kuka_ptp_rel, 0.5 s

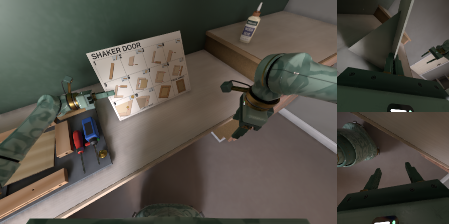R joints 92 59 -81 130 124 -114 39, 401 -230 903, 1 0 -100, 94 -34 1, 66. L joints 32 46 -20 85 147 -63 143, 578 247 884, 45 -88 -11, -74 -44 50, 3. Torso joints 244. Base. Head 0 53. Camera 181 0 1270, 60 0 -80, 0 -100 0

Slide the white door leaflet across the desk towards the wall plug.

L: PTP_REL {A1 16.59, A2 -6.55, A3 -3.67, A4 -25.86, A5 4.50, A6 -15.70, A7 -0.79}
L: GRIP(3.4)
